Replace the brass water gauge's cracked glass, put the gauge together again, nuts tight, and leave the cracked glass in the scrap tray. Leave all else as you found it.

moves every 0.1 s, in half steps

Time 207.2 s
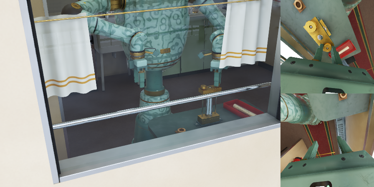C523 R493637591500600500534500406064e428550578 L587643601501600500551500586027e617600666

L495500504501526502500
hold
hold
L495500504501500502510
hold
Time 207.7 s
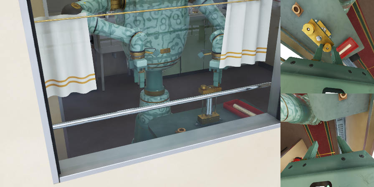C523 R493637591500600500535500406064e428550578 L587643601500600500556500583037e616600666

hold
hold
L501500502500492500500
L501500502500454500500
L500498500500412500500
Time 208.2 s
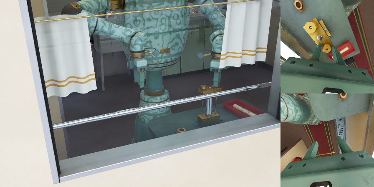C523 R492637591500600500535500406064e428550578 L587643601500600500535500593037e617600666

L500498500500392500500e502498499
L500500500502388499500
L498500501502388499500
L501498502502388499500e503498500
L501498502500388500500
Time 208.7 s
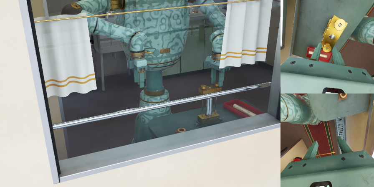C523 R492637591500600500535500406064e428550578 L587643601500600500438500578037e617599666

L498500501500388500500
L500500500502390499500
L500500500502388499500e500498497
L500498500500388500500
L498498501500390500500
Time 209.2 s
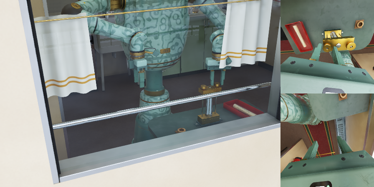C523 R492637591500600500535500406064e428550578 L587643601500600500400500497037e618598666

L500498500502390499500e502498499
L500500500502396499500
L498500501500434500500
L500500500500476500464
hold
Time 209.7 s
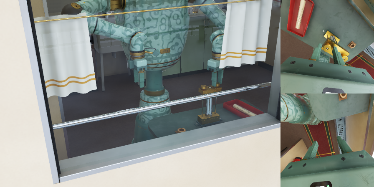C523 R492637591500600500535500406064e428550578 L587643601500600500426500433027e619597665

hold
hold
L498498501500508500500
L498498501500542500500
L498498501498578501500
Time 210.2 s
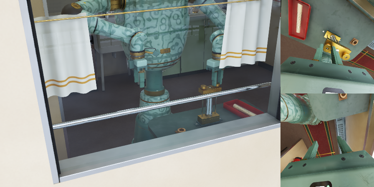C523 R493637591500600500535500406064e428550578 L587643601500600500414500450027e619597665

L498498501498596501500e495506504
L498498501498598501500
L498498501498584501500
L498498501498566501500
L498498501500558500500e496504501
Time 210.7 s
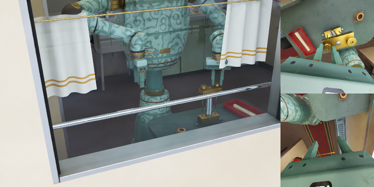C523 R493637591500600500535500406064e428550578 L587643601500600500402500522027e618598666

L498500501500558500500
L497500500500560500500
L498500501501558502500
L498500501501560502500
L498500501500556500500e496506501
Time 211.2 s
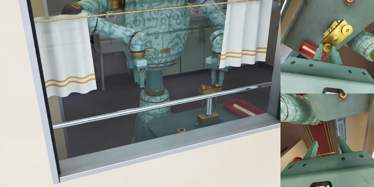C523 R493637591500600500535500406064e428550578 L587643601500600500426500567027e618598665

L498498501500536500500
hold
hold
L497498503498526501500
L497498503498548501500
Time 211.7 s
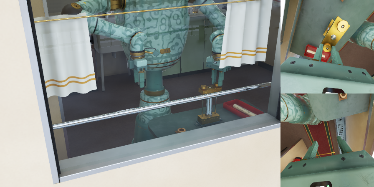C523 R493637591500600500535500406064e428550578 L587643601500600500443501582027e618599666

L497500503501558502500
L497500503501554502500
L497500503501534502500
L497498503500516500500
hold
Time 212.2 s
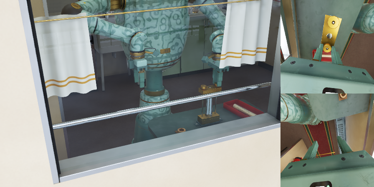C523 R493637591500600500535500406064e428550578 L587643601500600500469500595027e618599665

hold
L500498503500502500517
hold
hold
L498500501
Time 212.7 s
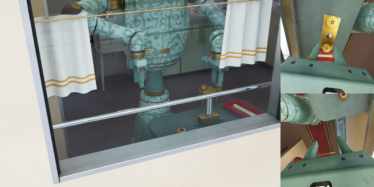C523 R492637591500600500535500406064e428550578 L587643601500600500470500595044e618599666

L500496500
L500490500
L496480498500496500500
L486474496500488500500e498492486
L470474489500470500500e489492475
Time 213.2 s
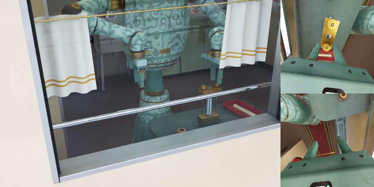C523 R493637591500600500535500406064e428550578 L585639600500600500464500593044e618597664

L449480480500446500500e481492461
L437494478500434500500e471494456
L437506478500436500500e463500463
L450516484500448500500e464508476
L469524492500468500500
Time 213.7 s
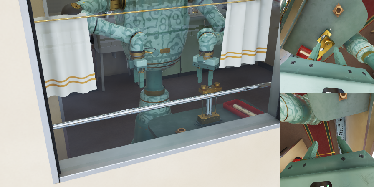C523 R492637591500600500535500406064e428550578 L570640595500600500422500563044e610597655

L486526496500486500500
L496520498
L498512501498498501460
L500504503498500501460
L501500502500500500465
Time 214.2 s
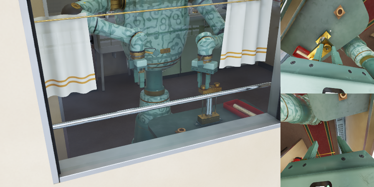C523 R493637591500600500535500406064e428550578 L570643595500600500420500560027e608599655

hold
hold
hold
L497500503501524502500
L497500503501548502500
L497500503501558502500
